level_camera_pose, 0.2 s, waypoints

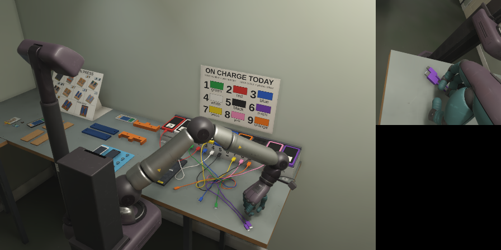R 270 954 957, 0 100 0, -84 0 -54, 7, tips 17 32 106, 18 63 108, 6 44 74, -10 40 66, -21 39 59. Base. Camera 1802, 0 49 87, 100 0 0
R567739489500600500416500446007t500500500i500500500m500500500r500500500l500500500 B500500500

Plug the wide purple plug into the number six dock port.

R567738490500600500416500446007r500500499
